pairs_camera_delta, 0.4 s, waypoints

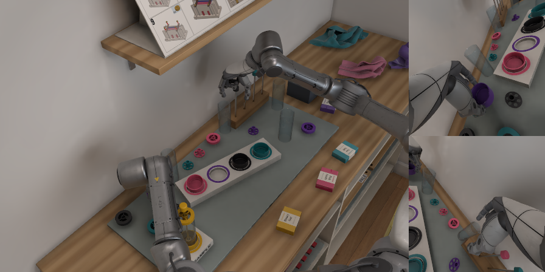R 107 -142 1393, 7 72 70, -94 -18 28, 43, tips 12 10 134, 17 91 135, 7 47 80, -11 43 71. L -163 171 1280, 6 72 69, 1 69 -72, 35, tips 13 -14 134, 17 -81 135, 7 -48 67, -11 -46 60. Base. Camera 1084, -6 -72 -69

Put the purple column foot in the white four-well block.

R: position x=+0 y=+0 z=+0 grip=-1 thumb thumb_x=+0 thumb_y=+0 thumb_z=+0 index index_x=+0 index_y=+0 index_z=+0 middle middle_x=+0 middle_y=+0 middle_z=+0 ring ring_x=+0 ring_y=+0 ring_z=+0 | L: position x=+143 y=-53 z=+5 rotation rx=-0.3 ry=+0.6 rz=+0.1 grip=-15 thumb thumb_x=+1 thumb_y=-17 thumb_z=-2 index index_x=+1 index_y=+16 index_z=-3 middle middle_x=+0 middle_y=+0 middle_z=+0 ring ring_x=+0 ring_y=+0 ring_z=+0 | base forward=+0 left=+0 turn_left=+0.0
